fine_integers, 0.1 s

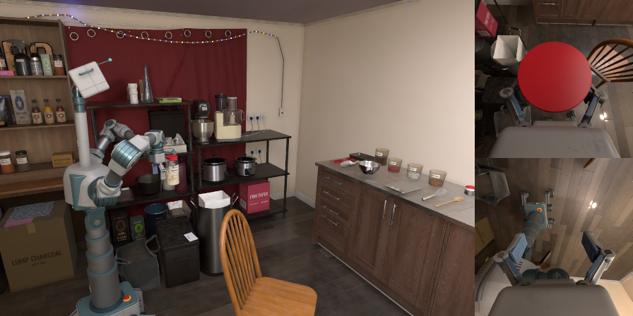R 305 -231 297, 0 0 -100, 0 -100 0, 96. L 512 67 256, 76 -19 -62, -24 -97 1, 85. Base. Camera -215 -1641 821, 57 77 -28, 81 -59 0
30545,-23087,29676,-31392,-6,24,9600,51171,6674,25566,27089,-3242,13144,8542,0,0,0

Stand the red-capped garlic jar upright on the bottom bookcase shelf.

30581,-23094,29664,-31389,-6,49,9600,51184,6674,25631,27084,-3235,13141,7565,-2606,-2,64
